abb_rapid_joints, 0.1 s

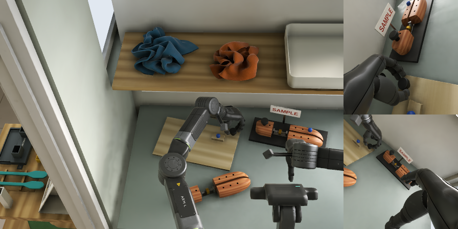R joints 145 28 -85 113 -85 95 -94, 434 -45 233, 0 0 -100, 100 0 0, 96, tips 15 -12 123, 21 106 124, 4 106 125, -13 107 122, -28 104 102. L joints 113 26 -99 49 124 -62 -43, 713 148 37, 0 0 -100, -50 87 0, 29, tips 15 -25 124, 24 -69 125, 7 -69 125, -10 -40 66, -21 -39 60. Torso joints 125. Base. Camera -465 142 1580, 62 13 -77, 11 -99 -8
T_ROB_R: MoveAbsJ [145.2,27.9,-84.7,113.2,-84.6,95.1,-94.3], vmax, fine, tool0;
T_ROB_R: g_MoveTo 96.0;
T_ROB_R: Set_thumb [14.9,-12.0,123.1];
T_ROB_R: Set_index [21.1,105.6,124.2];
T_ROB_R: Set_middle [3.9,106.3,125.3];
T_ROB_R: Set_ring [-12.6,106.7,121.6];
T_ROB_R: Set_little [-28.2,104.4,102.2];
T_ROB_L: MoveAbsJ [113.4,25.6,-99.5,49.3,124.0,-61.6,-43.4], vmax, fine, tool0;
T_ROB_L: g_MoveTo 28.6;
T_ROB_L: Set_thumb [15.1,-25.1,124.4];
T_ROB_L: Set_index [23.8,-68.8,125.3];
T_ROB_L: Set_middle [6.6,-68.8,125.1];
T_ROB_L: Set_ring [-9.8,-40.4,66.1];
T_ROB_L: Set_little [-21.3,-39.0,59.8];
Set_torso [125.3];
Set_base [0.0,0.0,0.0];

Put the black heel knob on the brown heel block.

T_ROB_L: MoveAbsJ [113.0,25.7,-99.4,49.4,123.8,-61.3,-43.5], vmax, fine, tool0;
T_ROB_L: g_MoveTo 22.9;
T_ROB_L: Set_thumb [15.1,-26.1,124.4];
T_ROB_L: Set_index [23.8,-67.8,125.3];
T_ROB_L: Set_middle [6.6,-67.8,125.1];
T_ROB_L: Set_ring [-9.9,-40.1,66.2];
T_ROB_L: Set_little [-20.7,-38.9,59.8];
Set_base [0.1,0.0,0.0];
